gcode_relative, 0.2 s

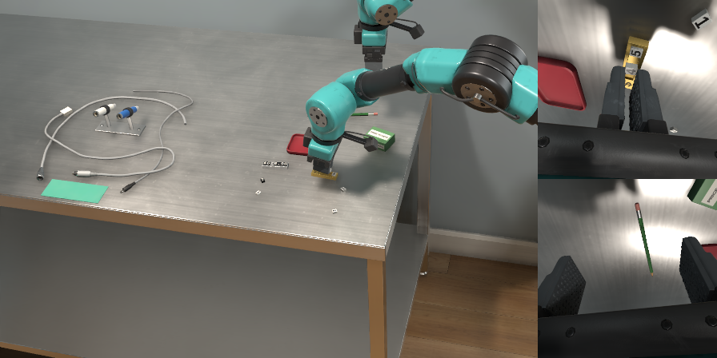R 657 -290 998, 0 0 -100, 0 100 0, 94. L 760 -37 885, 15 -16 -97, 22 97 -13, 9. Camera 504 1514 2192, 18 -74 -65, -98 -16 -10

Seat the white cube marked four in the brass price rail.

T2 G91 G1 X-2.0 Y-0.3 Z-6.0 A0.5 B0.5 C-0.1 S8.3
